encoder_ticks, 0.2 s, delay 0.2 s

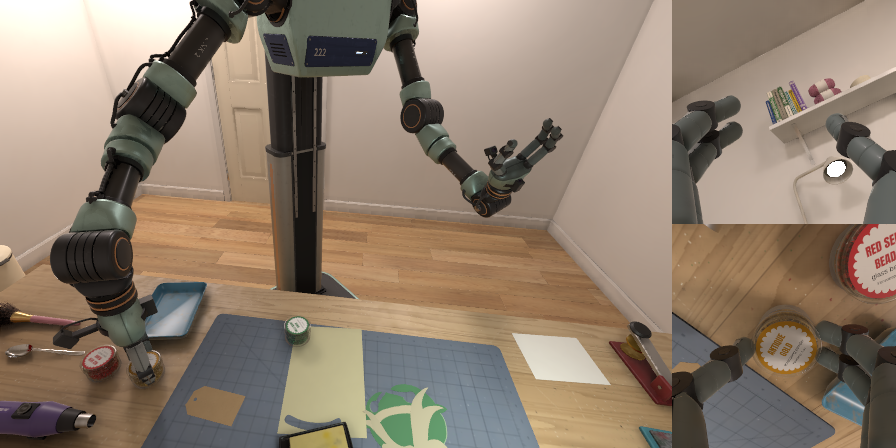R joints 4 46 54 51 -69 151, 364 -622 38, 1 1 -100, -100 -3 -1, 47, tips 0 -32 145, 12 32 146, -12 33 146. L joints 29 -5 37 150 -91 -82, 602 76 395, 32 -46 83, -37 -87 -34, 67, tips 0 43 146, 12 -42 147, -12 -42 147. Torso joints 834. Camera 828 -587 542, -66 55 -51, 62 78 4
2090,2575,2659,2631,1265,3764,47,0,-32,145,12,32,146,-12,33,146,2375,1989,2472,3749,1017,1113,67,0,43,146,12,-42,147,-12,-42,147,834

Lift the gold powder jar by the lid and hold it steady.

1983,2656,2865,2676,1254,3772,32,0,0,133,12,6,139,-12,6,138,2375,1989,2471,3750,1016,1114,68,0,43,146,12,-42,147,-12,-42,147,834
